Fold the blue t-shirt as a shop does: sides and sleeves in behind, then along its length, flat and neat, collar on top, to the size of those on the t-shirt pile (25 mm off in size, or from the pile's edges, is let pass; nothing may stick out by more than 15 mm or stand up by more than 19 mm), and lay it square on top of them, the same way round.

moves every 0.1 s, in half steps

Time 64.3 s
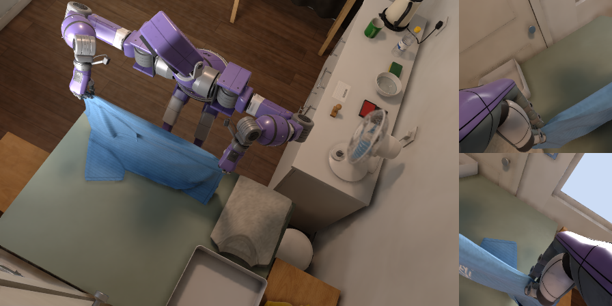C565 R420832449513599508458513410000t516530623i521546624m503545624r487547622e399815530 L553832385498599516542486590001t515470624i521454624m503454625r487453622e628815423

hold
hold
hold
hold
hold
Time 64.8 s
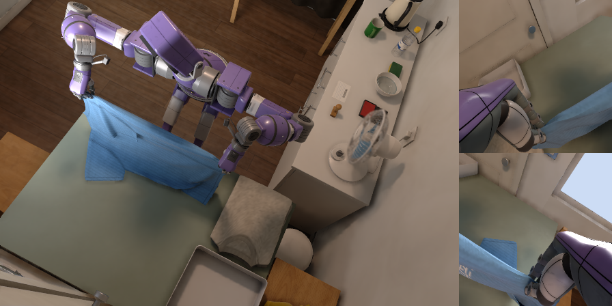C565 R420832449513599508458513410000t516530623i521546624m503545624r487547622e399815530 L553832385498599516542486590001t515470624i521454624m503454625r487453622e628815423

hold
hold
hold
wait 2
R500492500 L502492501499500502500
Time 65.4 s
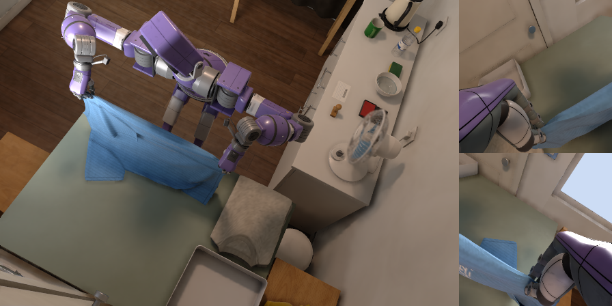C565 R420832449513599508458513410000t516530623i521546624m503545624r487547622e399815530 L553832385498599516542486590001t515470624i521454624m503454625r487453622e628815423

R499482502 L502484501
R498474501498500501500 L502476499498500501500
R498472501495500503500 L502472499496500501500
R499468502 L504466499496500501500
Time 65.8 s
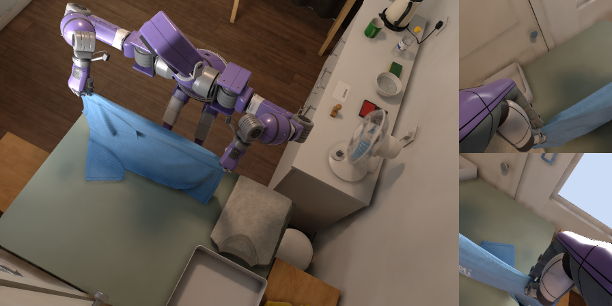C565 R420827449512599506458511410000t516530623i521546624m503545624r487547622e399814529 L554827385497599514542489590001t515470624i521454624m503454625r487453622e628814422

R499466502496500501500 L504466499495500503500
R500464500495500503500 L502464499
R499466502 L502466501496500501500
R499468502498500501500 L504468499496500501500
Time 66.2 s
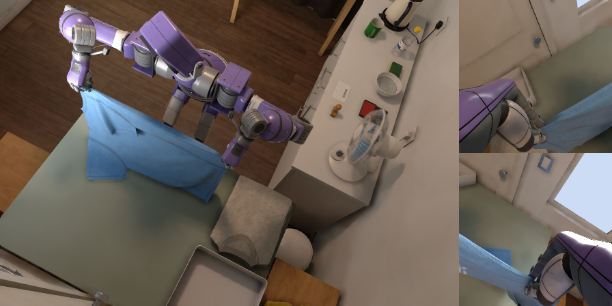C565 R420820449511599503458508410000t516530623i521546624m503545624r487547622e397813525 L554820385495599511542492590001t515470624i521454624m503454625r487453622e626813420

R498470501496500501500 L504470499
R500472500 L502472499498500501500
R500480500498500501500 L502480501498500501500
R498488499 L502488501
